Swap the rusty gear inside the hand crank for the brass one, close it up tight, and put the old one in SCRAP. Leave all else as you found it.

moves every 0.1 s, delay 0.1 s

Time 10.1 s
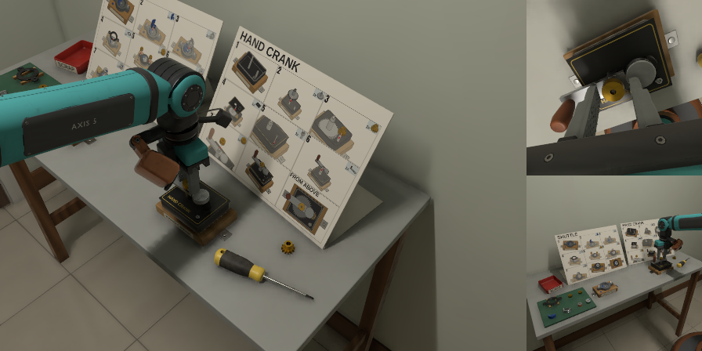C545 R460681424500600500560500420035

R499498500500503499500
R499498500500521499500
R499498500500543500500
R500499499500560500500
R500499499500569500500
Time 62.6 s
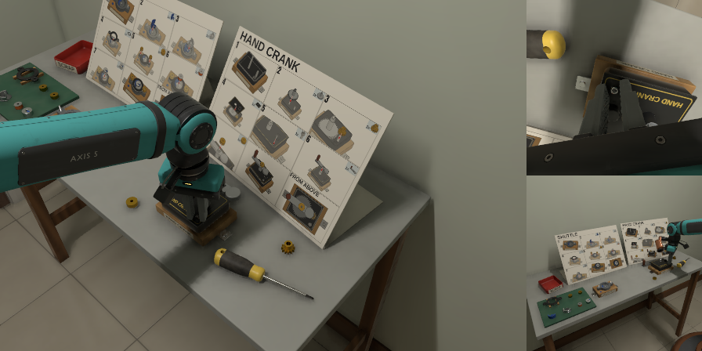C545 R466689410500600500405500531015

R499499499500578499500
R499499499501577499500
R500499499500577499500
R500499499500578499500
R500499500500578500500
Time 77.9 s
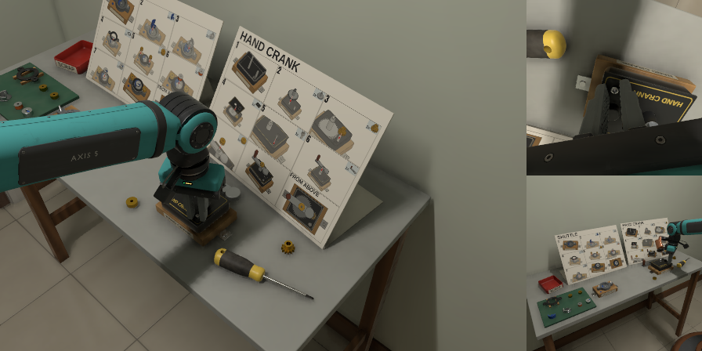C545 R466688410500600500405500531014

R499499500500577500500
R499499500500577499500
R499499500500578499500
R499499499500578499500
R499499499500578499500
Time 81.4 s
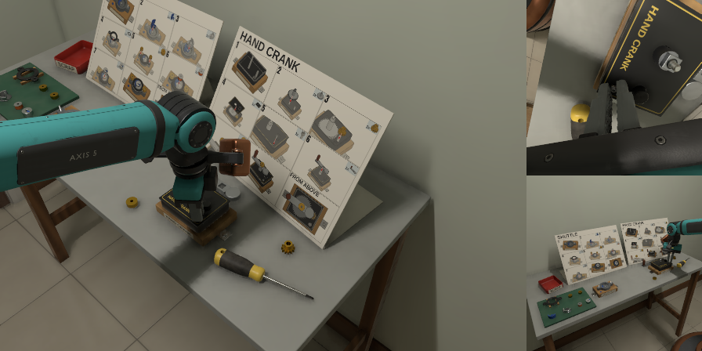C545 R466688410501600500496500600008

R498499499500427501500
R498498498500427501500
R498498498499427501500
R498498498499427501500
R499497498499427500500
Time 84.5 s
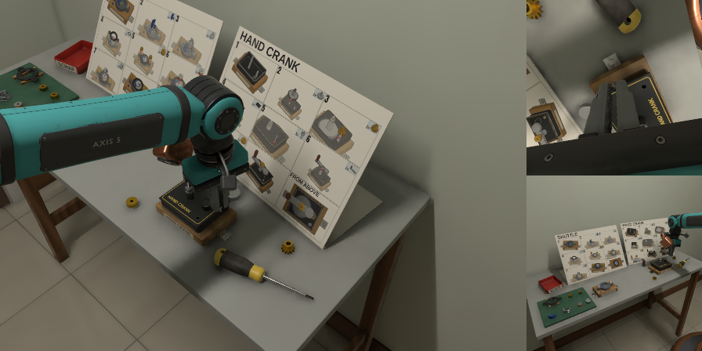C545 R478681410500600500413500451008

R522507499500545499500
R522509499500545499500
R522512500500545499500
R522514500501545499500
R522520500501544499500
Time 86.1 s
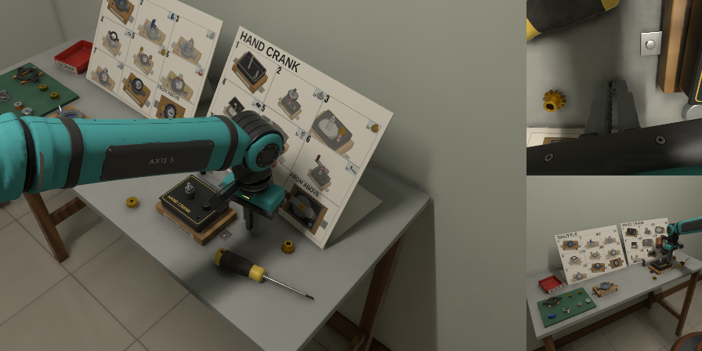C545 R493698410500600500416500555008

hold
hold
R499497499
R499489499
R497479500501500499505
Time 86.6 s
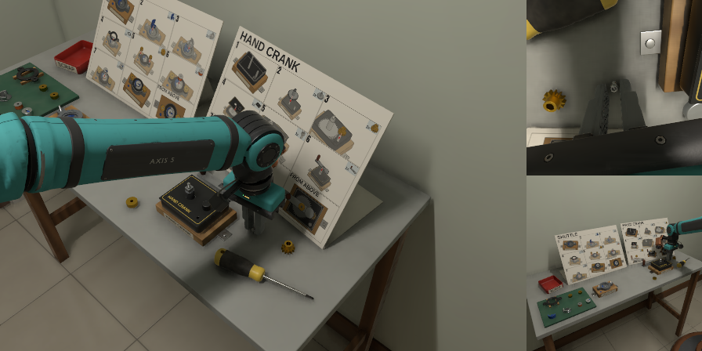C545 R494698410500600500417500555015

R488466503504502496500
R477457506508505493509
R461456510513509488500
R449461514518512485500
R445475515520513484500
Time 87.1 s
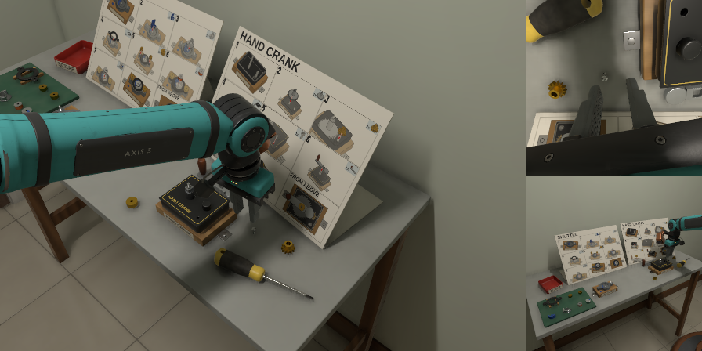C545 R488687412506600506419501559029

R448490514519512485500
R462504510514509490500
R477514506509505494500
R489518503
R495518501
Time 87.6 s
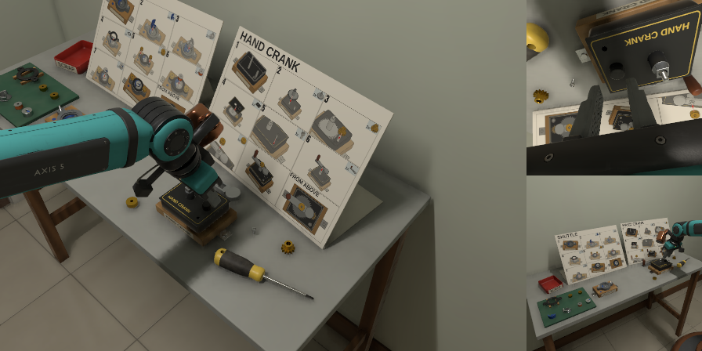C545 R471683417525594524429501570029

R498512499
R499507499
hold
hold
hold
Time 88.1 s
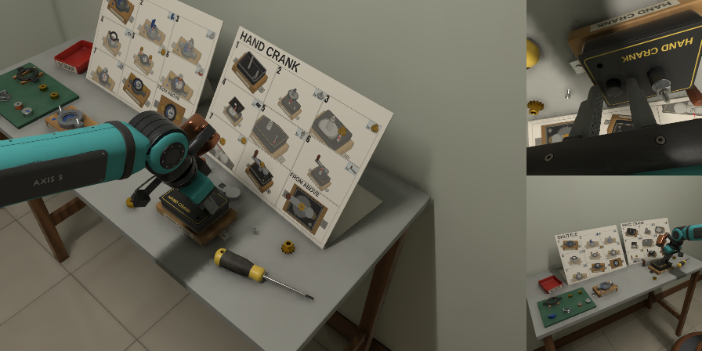C545 R470688417526593526429500570029

hold
R499499499500501500471
hold
hold
hold
R499493500
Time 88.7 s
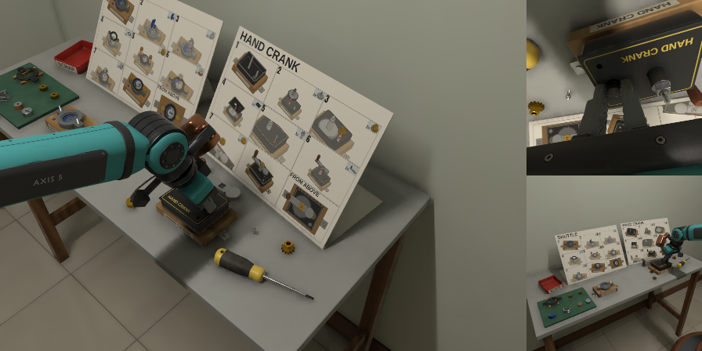C545 R470688417526593526430500571017

R499483500
R500473500
R500466499
R498463501
R494462505
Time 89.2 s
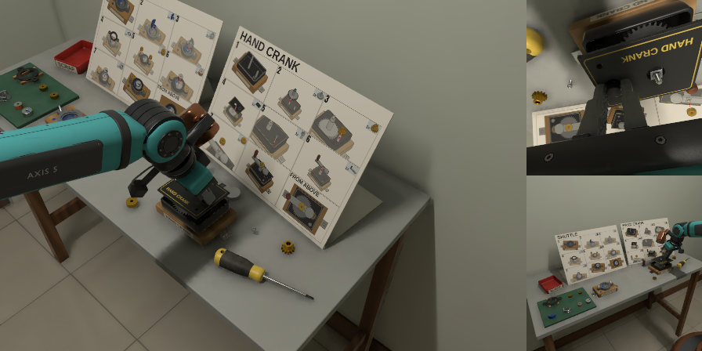C545 R470681417526593526430500571017

R484468515
R470479530
R457493543
R449507553501499500500
R445521556
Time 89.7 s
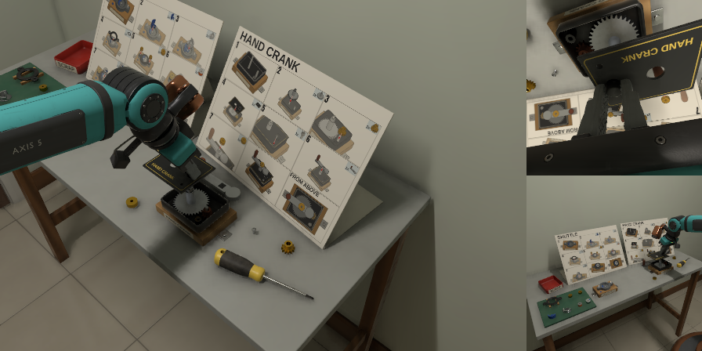C545 R461672426527593525430501571017

R445533556
R450544551
R457552543
R468553531
R480545519
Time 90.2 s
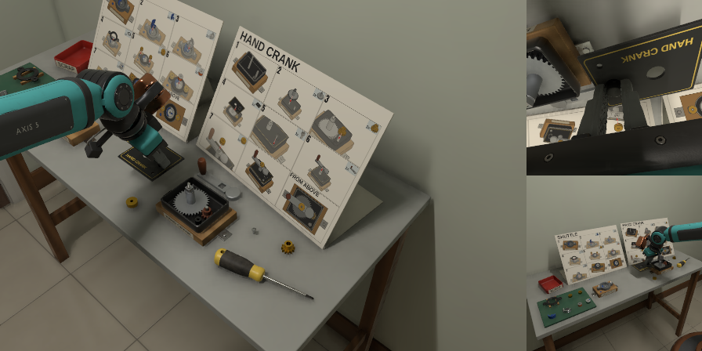C545 R442686446527593526429501571017

R489535509
R495525503
R498517500
hold
hold
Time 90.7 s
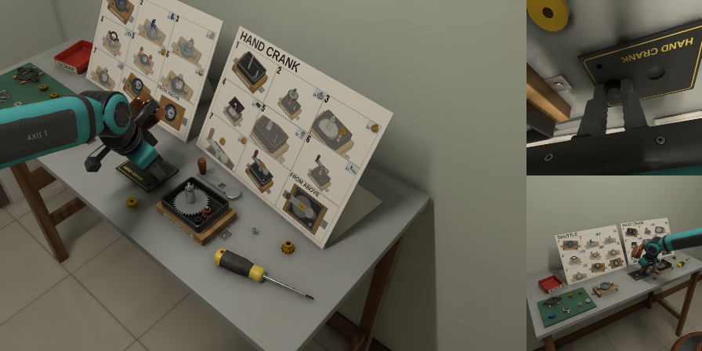C545 R439699450526593526429500571017

hold
hold
R500500499500500500512
hold
hold
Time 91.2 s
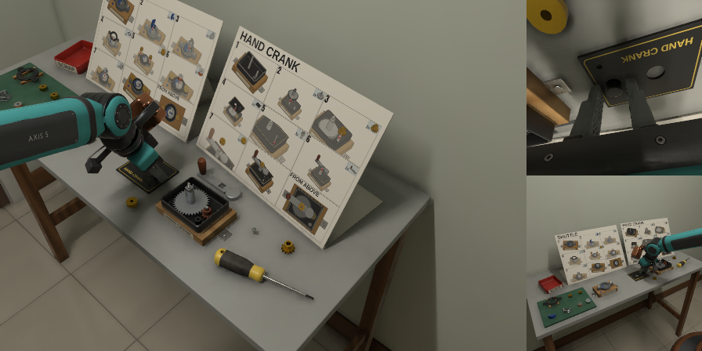C545 R439700450526593526429500571029

hold
R499497498
R500488498
R501476497501502501500
R508463491504510504500
R515455484507520507497
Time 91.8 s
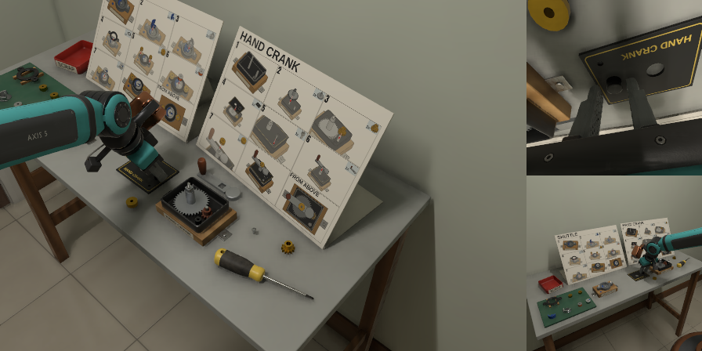C545 R439697450526593526429500571029

R522454477509529510500
R526458472509534512500
R529465469508537514500
R530471468506539515497
R530477468504540516500
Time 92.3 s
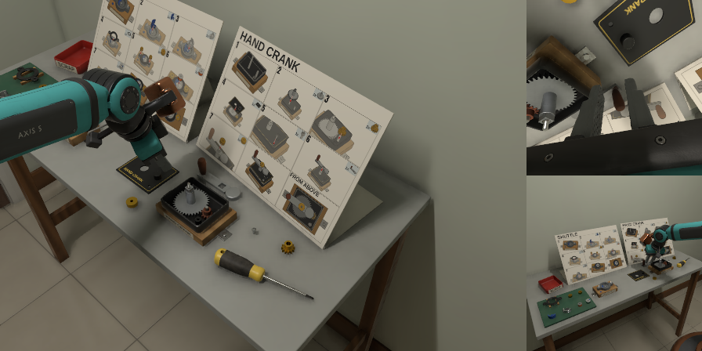C545 R447682442523594527459484590026

R529482468502540516500
R529486468499540516500
R528491467497540516500
R528496467494540516500
R527503467492540515500
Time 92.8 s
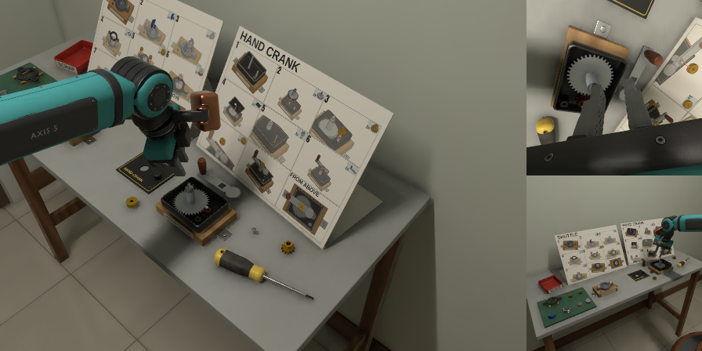C545 R458675430515597520514478597023

R526513468489538514500
R524523470488535512500
R517530477490526509500
R511533485493517505500
R505530492
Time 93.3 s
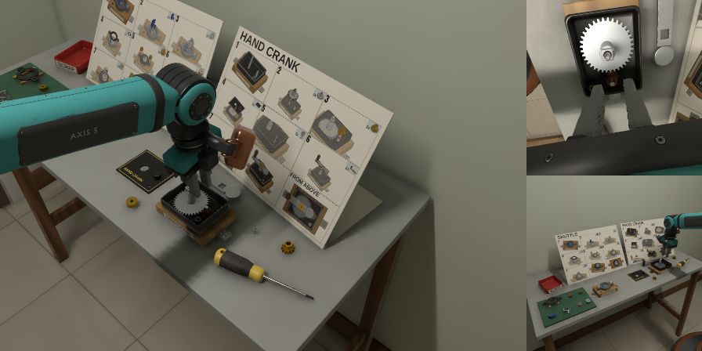C545 R468680418502600504561496579023

R502526496
R500522498
R499519499499500500500
R499513499
hold
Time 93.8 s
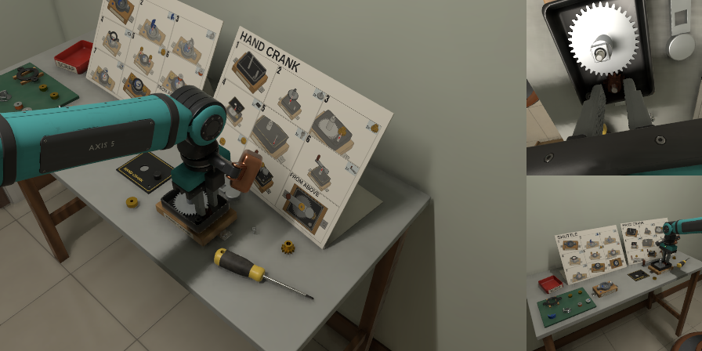C545 R469690416500600500566500575023

hold
R499500499
hold
hold
R500499499500500500477
hold
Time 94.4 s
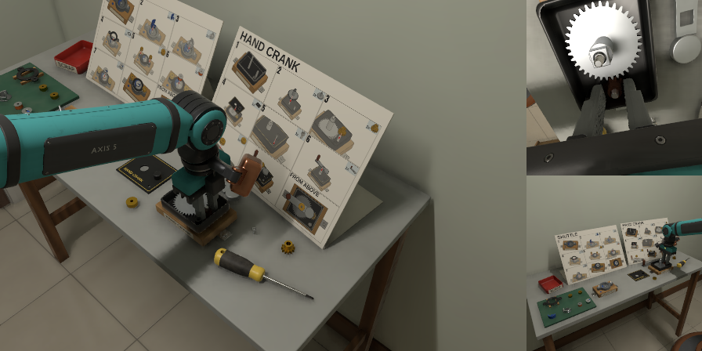C545 R469692416500600500566500575023

hold
hold
R499497500
R499489500
R499478500
R499467499
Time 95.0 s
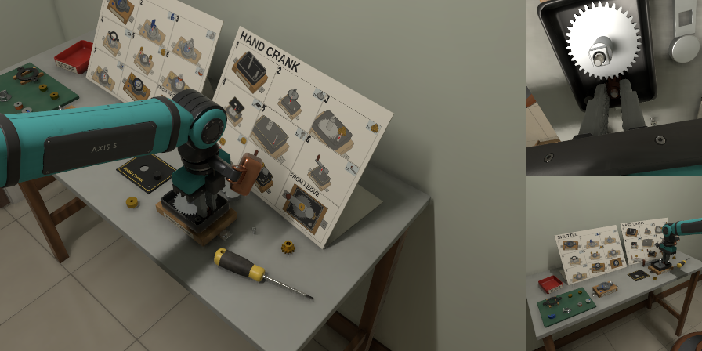C545 R469691416500600500566500575015

R497459501501500500500
R489450507502498500500
R480442516505495499500
R466441529508491498500
R454445539510488497500
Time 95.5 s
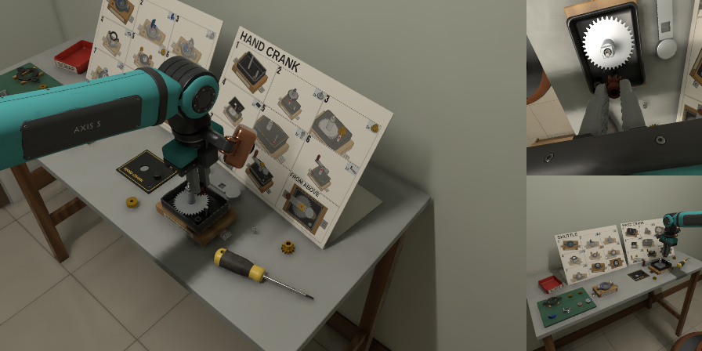C545 R466674419501600502564498577015

R444453548512486496500
R439462555512485496500
R436469559513484496500
R436475562513483495500
R436481564512482495500
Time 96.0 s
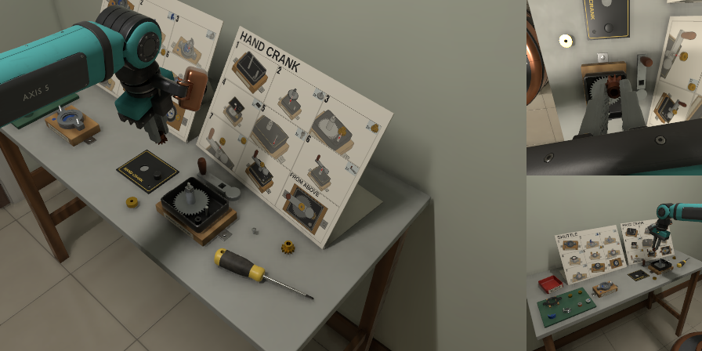C545 R445658439505598517548483586015

R437485566511482494500
R438489568510482493500
R439491570510482493500
R440494571509482493500
R441497572508483493500
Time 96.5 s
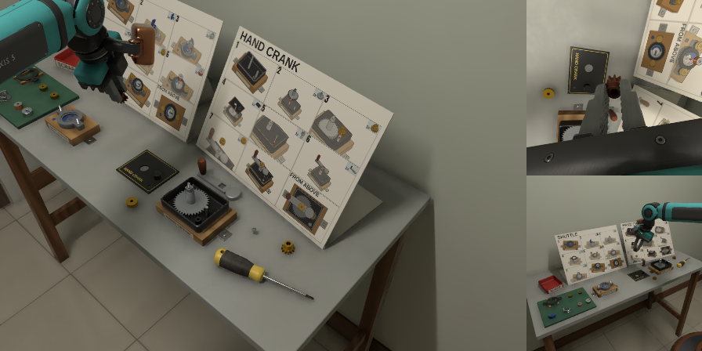C545 R422653464508595531525468591015

R443499574507483492500
R445501575506483492500
R447503576505483491500
R449506576504483491500
R451508577504483491500
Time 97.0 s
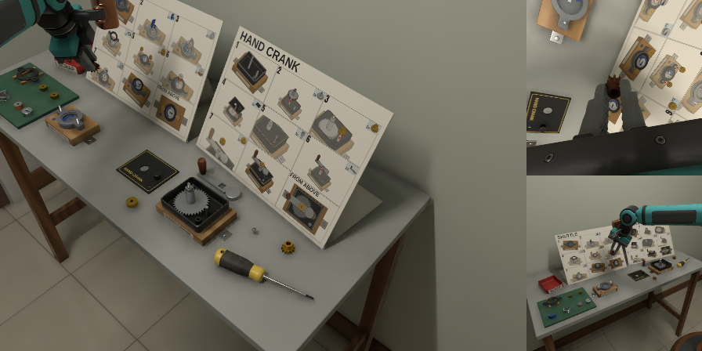C545 R401653493510591540500460592015

R453510578503483491500
R455513578502483492500
R457515579501484492500
R459518579500484492500
R461520580499484491500
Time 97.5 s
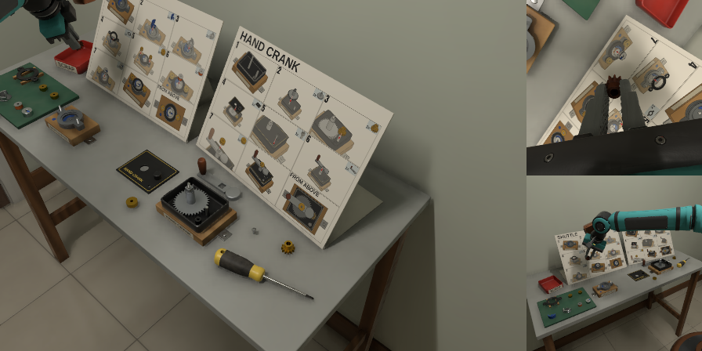C545 R383657523511589544475460588015

R464524580498485491500
R466527579497485492500
R469533577497485493500
R471538574496486493500
R476544565497488494500
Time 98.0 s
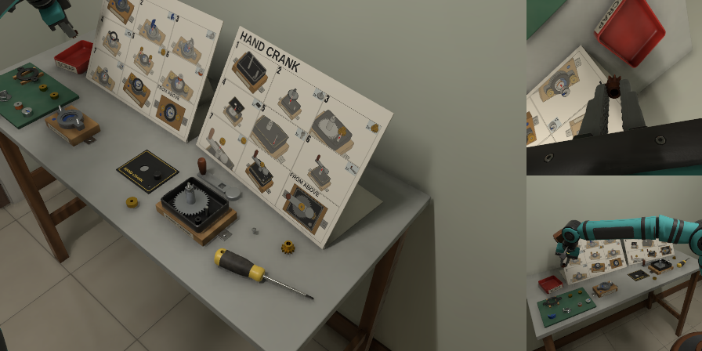C545 R370667553512590543454467582015

R481548553497490495500
R487544535498493497500
R493535519
R497522507
hold
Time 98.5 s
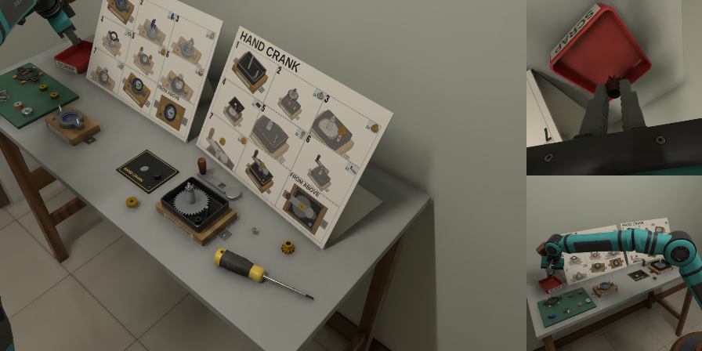C545 R364684570513590541443473578015

hold
hold
hold
hold
R499507499
R499516499
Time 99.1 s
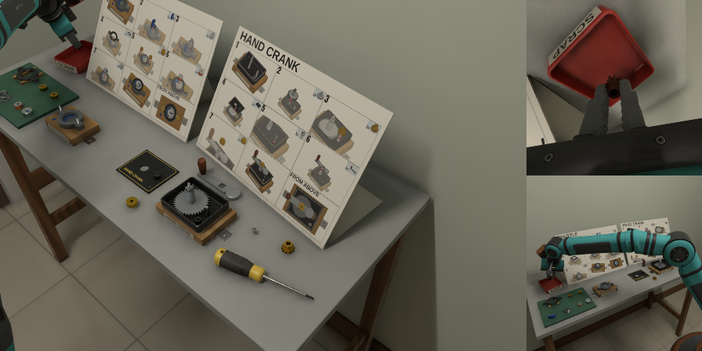C545 R363686571513590541443473578015

R499522499
R500522499
R500519499
R500516499
hold
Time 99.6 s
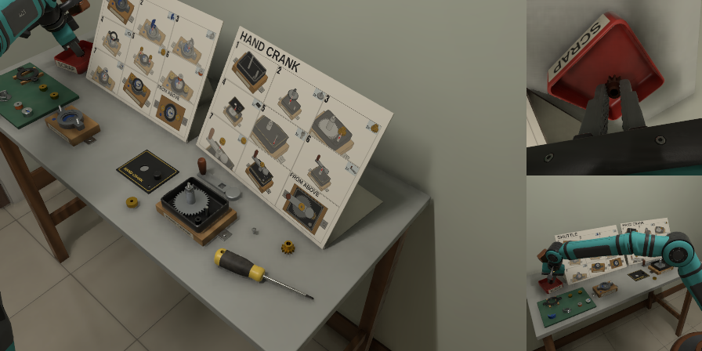C545 R363694571513590541443473578015

hold
hold
hold
R500499499500500500510
R500499499500500500509
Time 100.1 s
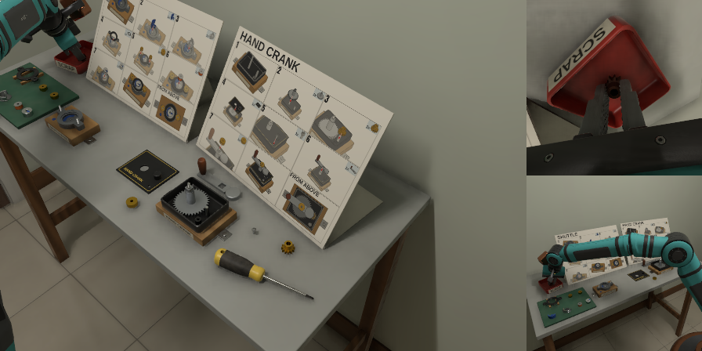C545 R363697571513590541443473578015

hold
hold
R500497498
R499488498
R499477498
R500465498
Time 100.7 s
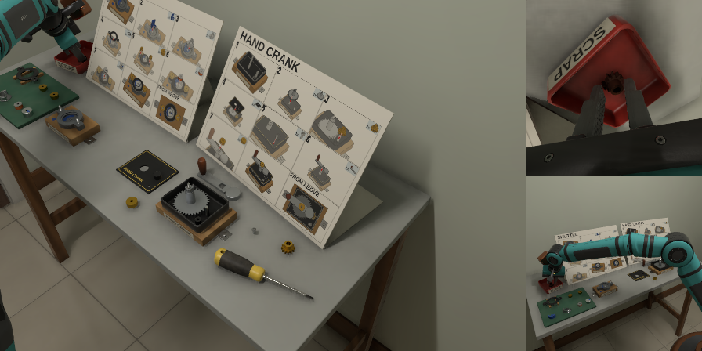C545 R363696571513590541443473578024

R501456496501501500500
R505445489501503501500
R510436478502505502500
R518433463503508503500
R525437450503511504500
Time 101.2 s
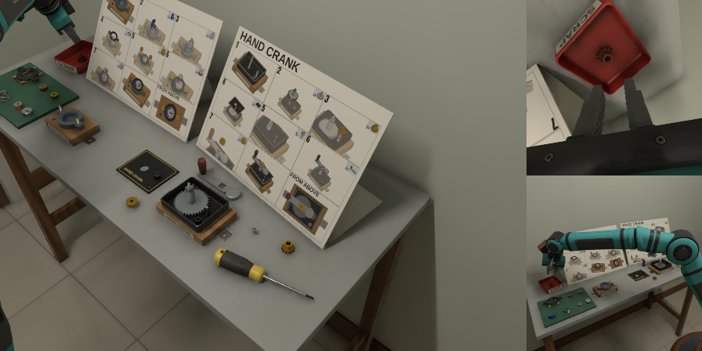C545 R365677567513590541446471579024

R532447439504514505500
R536456433504516506500
R540467429504517506500
R542474426504517507500
R544481425503518507500
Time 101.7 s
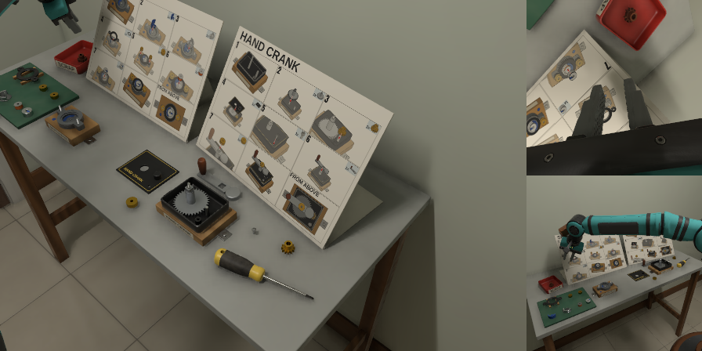C545 R378659544514589544464463586024

R546485424503518508500
R547489424502518508500
R548493425502518508500
R550496425501519508500
R550499426501519509500
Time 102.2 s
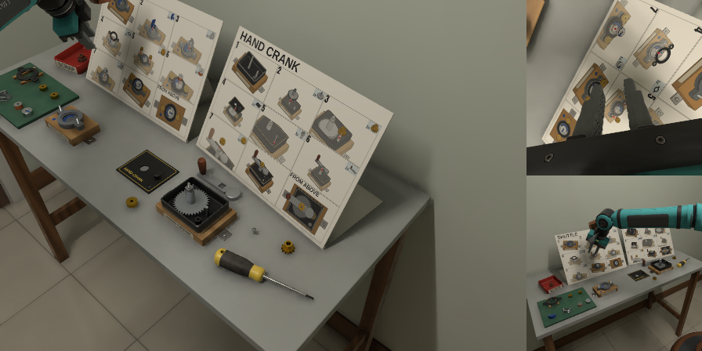C545 R396655516515589544490457590024

R552501427500519509500
R553503428500519509500
R554505428499519508500
R555507429499519509503
R556508430498519509500
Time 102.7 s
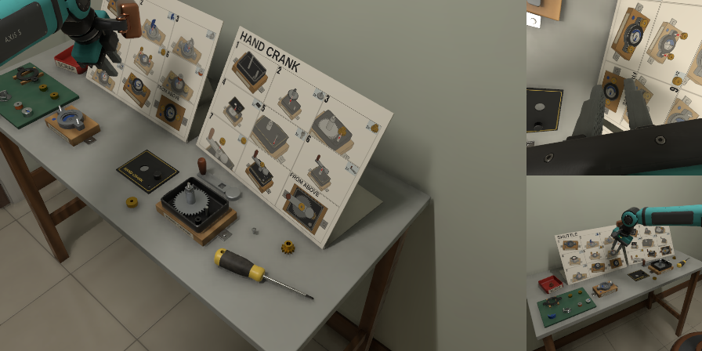C545 R417656488515590541518457588024

R557509431497519509500
R558510432497519509500
R559512433496519508500
R560513434496519508500
R561514435495519508500
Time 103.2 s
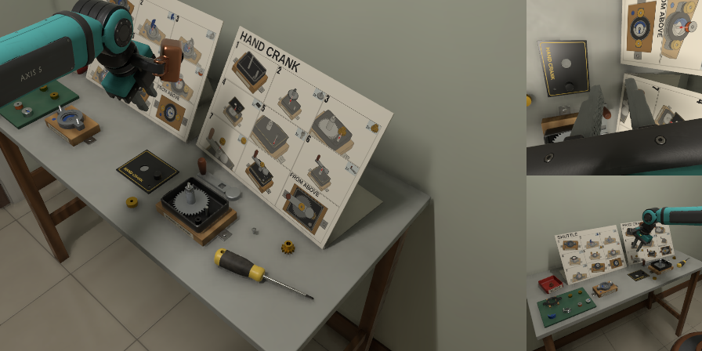C545 R439660463513593535544463582027

R562515436495520508500
R563516437494520508500
R563518438493520508500
R564518439493519508500
R565519440492519507500
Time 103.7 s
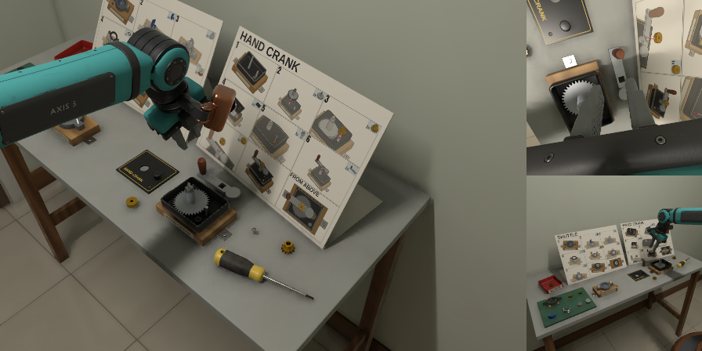C545 R463667439509596526568475569027

R566520441491519507500
R567521442491520507500
R567523444490520506500
R567525445490520506500
R566527447489519505500
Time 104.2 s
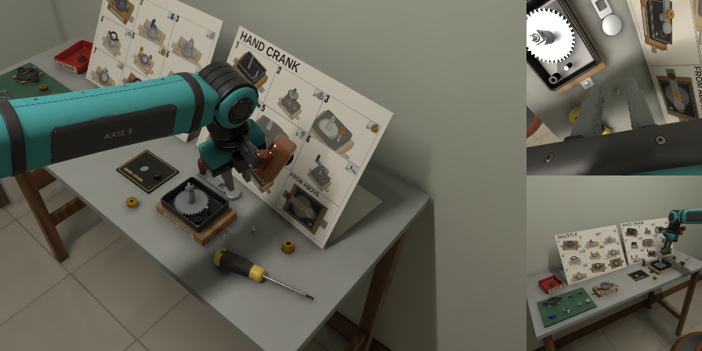C545 R488675417505599514585489551027

R561528452489517505500
R553528459490515504500
R538526471
R523523483496506501500
R511515492
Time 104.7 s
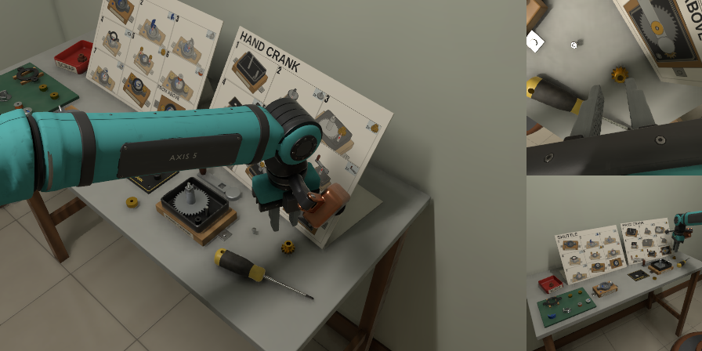C545 R509686401500600502594500533027

hold
hold
hold
hold
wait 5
R499507501500503500500
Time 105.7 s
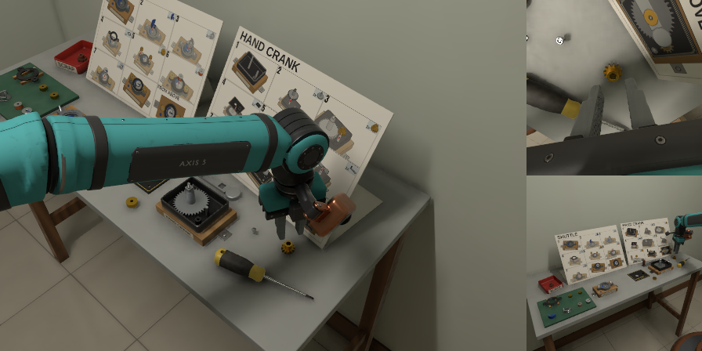C545 R511689400500600500595500532027

R498516502500505500500
R498522502499506500500
R498522501
R498519500
R499516500
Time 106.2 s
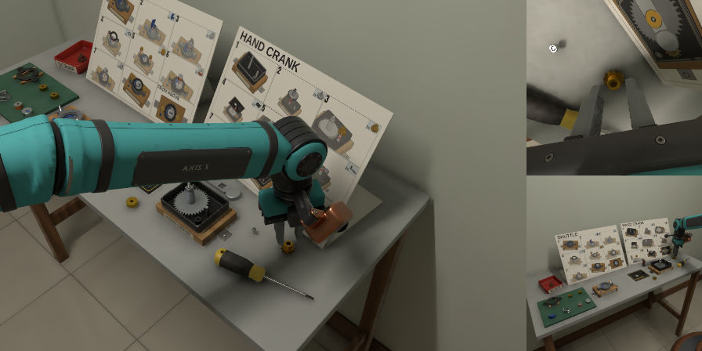C545 R511695400500600500596500527027

hold
R499505500
hold
hold
hold
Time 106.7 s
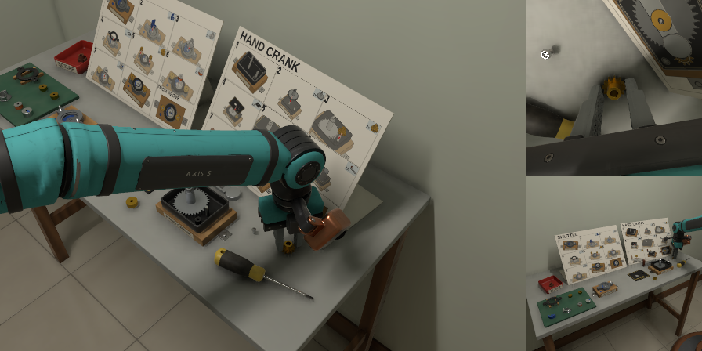C545 R510699400500600500596500526027

R500499499501500500473
hold
hold
R499499500500500500500
R499497500
R499489500
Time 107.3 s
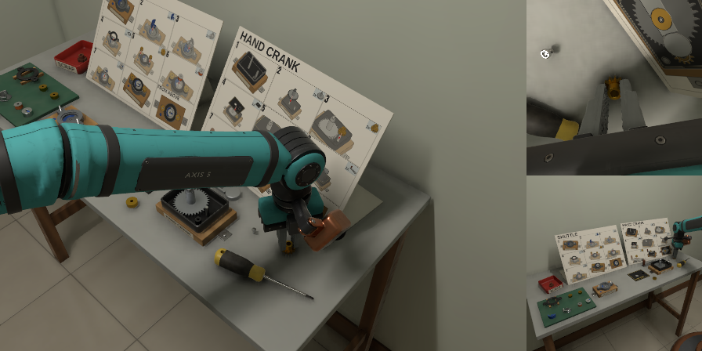C545 R510699400500600500596500526015

R497478501501499499500
R490465505503496495500
R479455510506491491500
R464452517508485487500
R451455522508479485500
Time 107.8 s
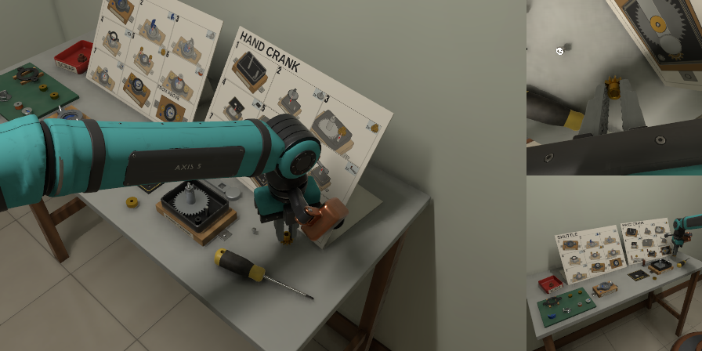C545 R508691402503600502595496530015

R440463526505475488500
R433472528501473493500
R428484527495472502500
R429495525490472509500
R440507519489477512500
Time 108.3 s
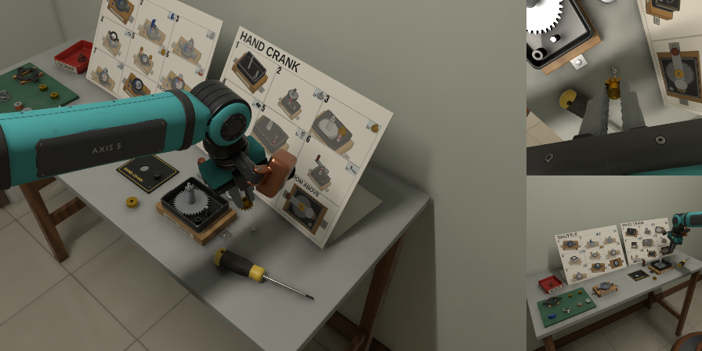C545 R486677411515598510580482557015

R456516513490483512500
R473520507493490509500
R486520503
R494514501
hold
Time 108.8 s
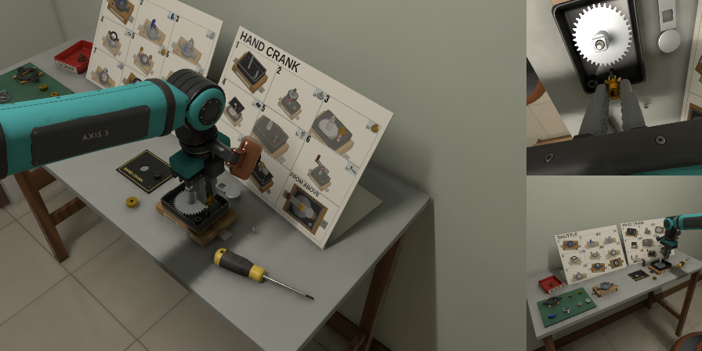C545 R470682417501600500567499575015

hold
hold
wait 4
R500499498
hold
hold
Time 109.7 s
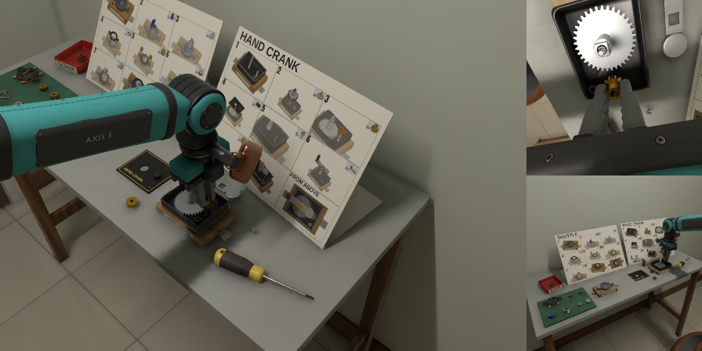C545 R469685417500600500566500575015

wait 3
R499500499
R499505499
R499511499
R499515500
R499517500
